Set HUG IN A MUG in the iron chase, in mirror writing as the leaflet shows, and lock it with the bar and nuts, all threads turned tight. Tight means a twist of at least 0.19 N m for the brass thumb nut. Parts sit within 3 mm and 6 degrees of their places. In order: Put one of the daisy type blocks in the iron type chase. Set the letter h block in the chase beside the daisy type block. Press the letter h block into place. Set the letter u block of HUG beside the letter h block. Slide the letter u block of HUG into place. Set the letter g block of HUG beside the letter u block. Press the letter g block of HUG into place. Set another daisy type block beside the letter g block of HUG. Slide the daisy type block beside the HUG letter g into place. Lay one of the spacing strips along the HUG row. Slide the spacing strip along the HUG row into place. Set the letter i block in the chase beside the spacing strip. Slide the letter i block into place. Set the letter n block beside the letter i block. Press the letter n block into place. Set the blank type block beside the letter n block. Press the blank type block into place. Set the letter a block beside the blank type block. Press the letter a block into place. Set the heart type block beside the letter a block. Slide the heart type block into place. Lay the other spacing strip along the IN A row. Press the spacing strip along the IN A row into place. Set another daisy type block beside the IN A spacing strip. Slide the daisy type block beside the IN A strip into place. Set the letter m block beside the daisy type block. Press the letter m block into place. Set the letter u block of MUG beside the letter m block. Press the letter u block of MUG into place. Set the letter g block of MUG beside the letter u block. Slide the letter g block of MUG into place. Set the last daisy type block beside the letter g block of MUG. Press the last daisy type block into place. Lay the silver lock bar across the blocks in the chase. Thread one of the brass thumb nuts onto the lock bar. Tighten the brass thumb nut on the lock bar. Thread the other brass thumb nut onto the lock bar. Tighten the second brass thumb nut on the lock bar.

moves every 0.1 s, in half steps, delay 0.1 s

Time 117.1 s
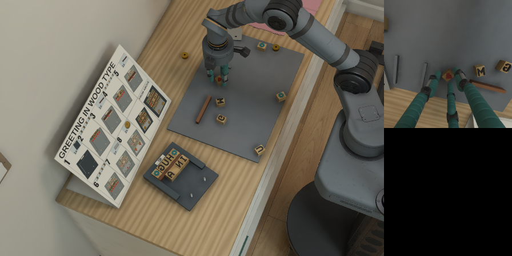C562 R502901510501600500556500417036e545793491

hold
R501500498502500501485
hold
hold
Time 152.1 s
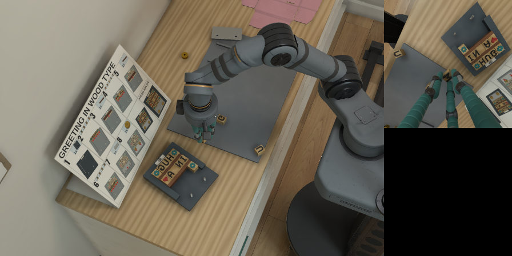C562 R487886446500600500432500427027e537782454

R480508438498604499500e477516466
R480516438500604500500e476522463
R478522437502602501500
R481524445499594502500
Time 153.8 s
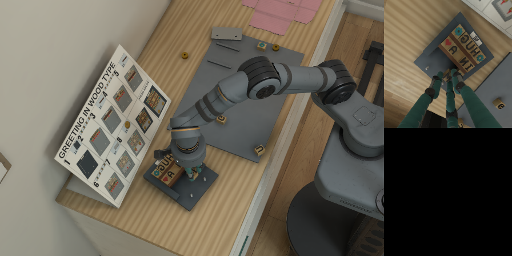C562 R478897421500600500422500562027e526794438

R501514503
R501506503
R501504503
hold
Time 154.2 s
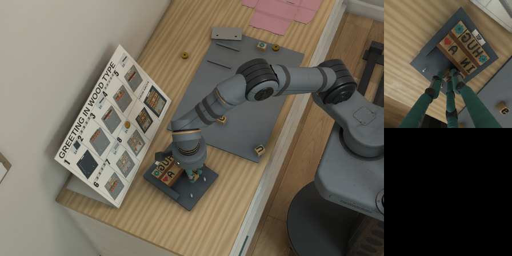C562 R478900421500600500422500562027e525795438

hold
hold
R499500502500500500510
R500500500500500500505
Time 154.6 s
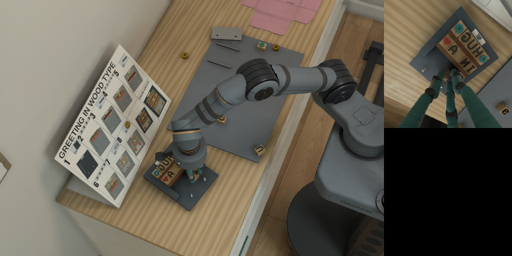C562 R478901421500600500422500562027e525796438

hold
hold
R500494500
R499482502500498500500
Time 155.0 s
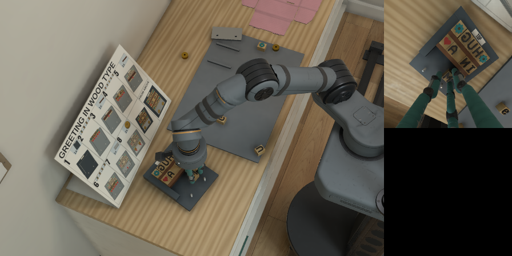C562 R478901421500600500422500562032e525796438

R506478496
R520484483
R535492471500500500514
R545498460
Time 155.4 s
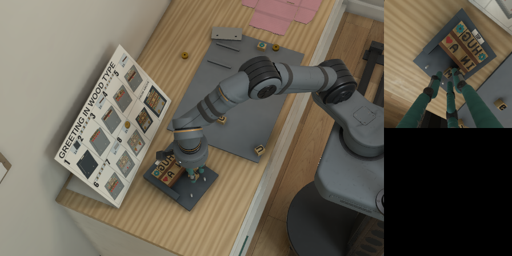C562 R480897420500600500421500562032e527793438

R542506461
R531516473
R515520488
R501518498
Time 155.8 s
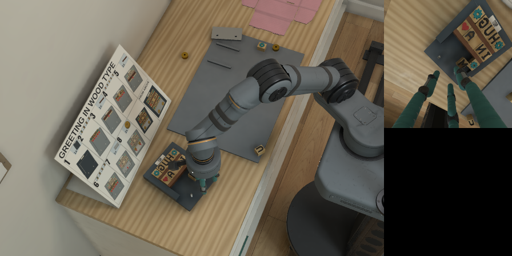C562 R488898412499600500421499562046e532791434

R492512507
R485504512
R481500515
R483500516
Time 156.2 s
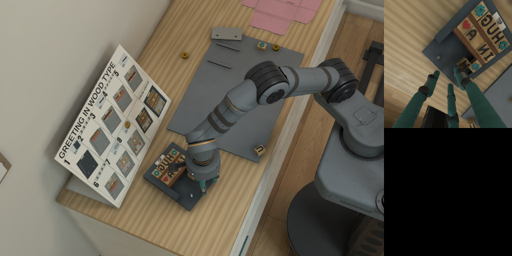C562 R487901413500600500421500562046e530793434

R487500513
R489500508
R497500501
R504500496
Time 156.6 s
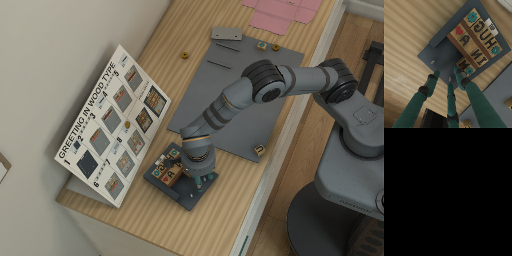C562 R484901416500600500421500562045e528793436

R507500495
hold
hold
hold
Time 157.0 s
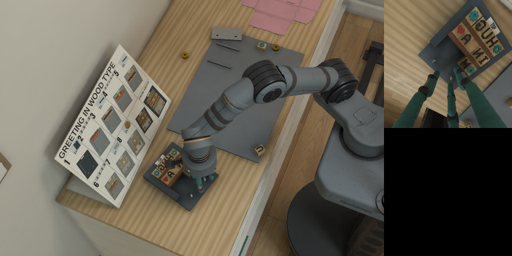C562 R485901415500600500421500562046e529793435

R500478500
R502454501
R509440505500494500500
R520438510500484500500
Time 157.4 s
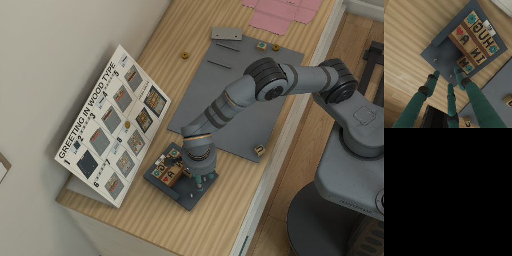C562 R485896415500600500421500562046e531790436

R544454524501468498500
R568476539501452498500
R588494552500436500500
R604504560500424500500
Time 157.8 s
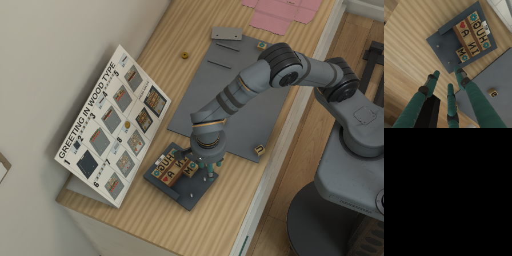C562 R494886420500600500409500541046e540781441

R611514563501418498500e579472543
R610520562501418498500
R597524556502428496500
R583522549502438496500
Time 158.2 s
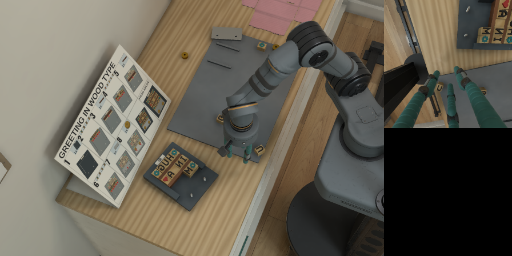C562 R518889434498600500402498482046e558774450

R559518534499456497500
R537510521499474497500
R516506508501488498500
R504502502
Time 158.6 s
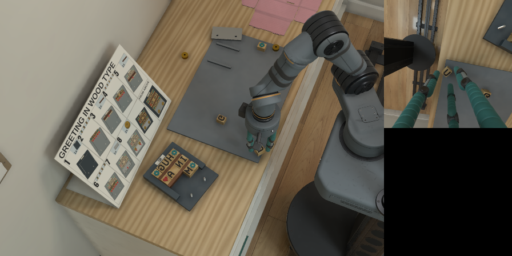C562 R532892442499600500414499449046e566772455

hold
hold
R499512502
R497526501
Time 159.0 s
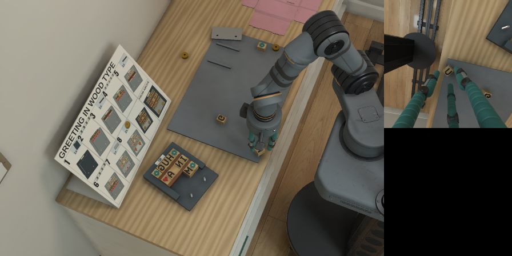C562 R532893442499600500415500447046e566772454

R498534499
R500536500500500500490
R502528501
R500516500
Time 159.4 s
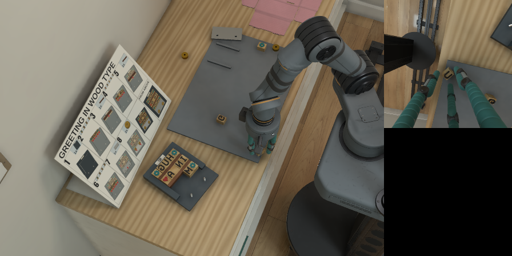C562 R532900442500600500415500448045e561775453

R500506500
hold
hold
R500500500500500500485
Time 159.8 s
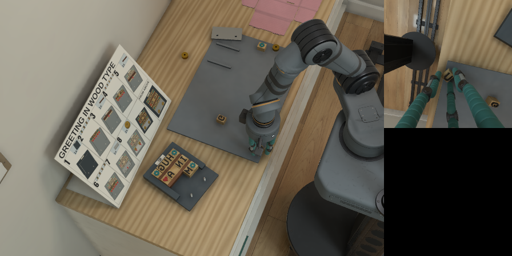C562 R532902442500600500415500448036e560777452

hold
hold
hold
hold
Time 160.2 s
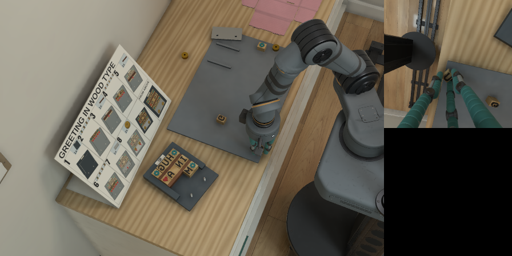C562 R532902442500600500415500448027e560777452

hold
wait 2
R500478500
R498454499
R495438497500504500500
